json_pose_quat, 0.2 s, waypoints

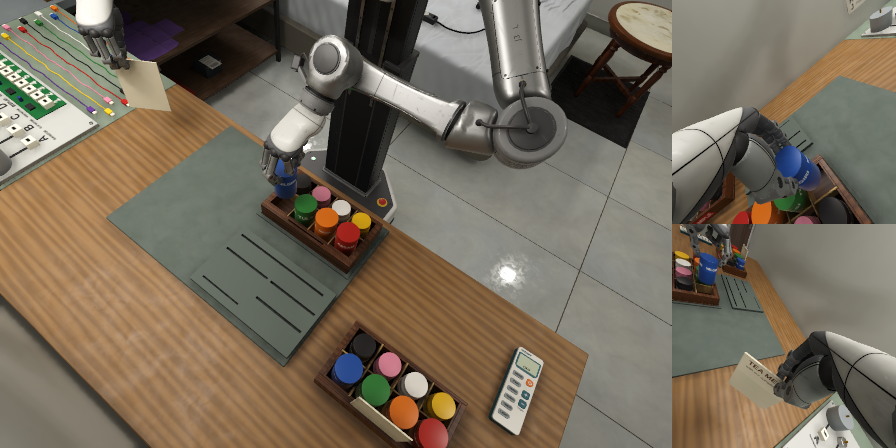R 523 -307 222, 1 0 -100, 77 64 1, 0, tips 18 46 133, 25 60 134, 7 58 132, -11 43 71. L 494 139 176, 2 0 -100, -100 9 -2, 42, tips 14 -20 134, 26 -78 135, 7 -78 135, -11 -47 60. Base. Camera 858 465 770, -47 -24 -85, -59 80 10
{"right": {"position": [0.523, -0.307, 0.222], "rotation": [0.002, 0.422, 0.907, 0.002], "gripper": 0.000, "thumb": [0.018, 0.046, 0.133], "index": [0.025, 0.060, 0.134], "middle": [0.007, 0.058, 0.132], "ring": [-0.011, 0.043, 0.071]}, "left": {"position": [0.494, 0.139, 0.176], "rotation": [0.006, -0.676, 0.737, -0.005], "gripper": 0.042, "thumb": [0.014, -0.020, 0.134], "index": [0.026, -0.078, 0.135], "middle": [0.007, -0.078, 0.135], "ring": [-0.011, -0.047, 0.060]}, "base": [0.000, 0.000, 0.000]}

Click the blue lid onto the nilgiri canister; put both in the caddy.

{"right": {"position": [0.524, -0.307, 0.222], "thumb": [0.022, 0.066, 0.124], "index": [0.023, 0.050, 0.130], "middle": [0.006, 0.049, 0.128]}, "left": {"position": [0.493, 0.139, 0.152], "gripper": 0.027, "thumb": [0.019, -0.062, 0.120], "index": [0.023, -0.057, 0.129], "middle": [0.006, -0.057, 0.127]}}
